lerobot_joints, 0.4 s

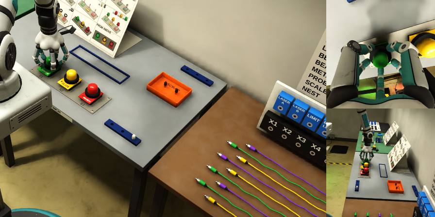R joints -35 56 102 0 22 -168, 476 287 49, 0 0 -100, -92 -38 0, 57, tips 0 -37 147, 34 -11 147, 22 30 147, -21 30 146, -34 -11 147. Torso joints 881. Base. Camera -356 -773 1214, 59 36 -72, 63 -77 13
{"j1.pos": -34.5, "j2.pos": 56.3, "j3.pos": 101.6, "j4.pos": -0.1, "j5.pos": 22.1, "j6.pos": -168.0, "grip.pos": 36, "thumb_x.pos": 0.0, "thumb_y.pos": -36.6, "thumb_z.pos": 147.0, "index_x.pos": 34.2, "index_y.pos": -11.0, "index_z.pos": 146.7, "middle_x.pos": 21.9, "middle_y.pos": 29.9, "middle_z.pos": 147.1, "ring_x.pos": -21.0, "ring_y.pos": 29.7, "ring_z.pos": 146.4, "little_x.pos": -34.5, "little_y.pos": -11.4, "little_z.pos": 147.3, "t1.pos": 881.5, "forward.pos": 0.0, "left.pos": 0.0, "turn_left.pos": 0.0}

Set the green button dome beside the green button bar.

{"j1.pos": -34.6, "j2.pos": 55.3, "j3.pos": 102.1, "j4.pos": -0.1, "j5.pos": 22.6, "j6.pos": -167.9, "grip.pos": 40, "thumb_x.pos": 0.0, "thumb_y.pos": -39.7, "thumb_z.pos": 147.0, "index_x.pos": 37.5, "index_y.pos": -12.4, "index_z.pos": 146.8, "middle_x.pos": 22.8, "middle_y.pos": 31.2, "middle_z.pos": 147.1, "ring_x.pos": -23.3, "ring_y.pos": 31.9, "ring_z.pos": 146.4, "little_x.pos": -36.7, "little_y.pos": -12.0, "little_z.pos": 146.7, "t1.pos": 881.5, "forward.pos": 0.0, "left.pos": 0.0, "turn_left.pos": 0.0}
